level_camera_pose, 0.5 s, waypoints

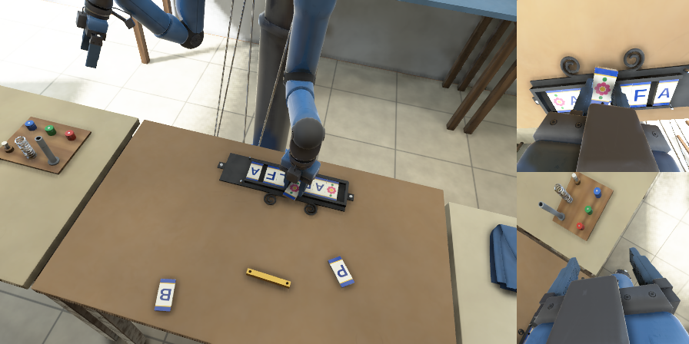R -469 628 891, -39 88 -27, -43 8 90, 94. L 151 801 555, 0 100 0, -85 0 53, 36. Base. Camera 843, 5 80 60, 100 -6 0
R383657473461588473457508590094 L538700389500600500415500553036 B500500500

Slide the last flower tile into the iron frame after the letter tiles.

R383657473461588473457509590094 L509700404500600500406500534026
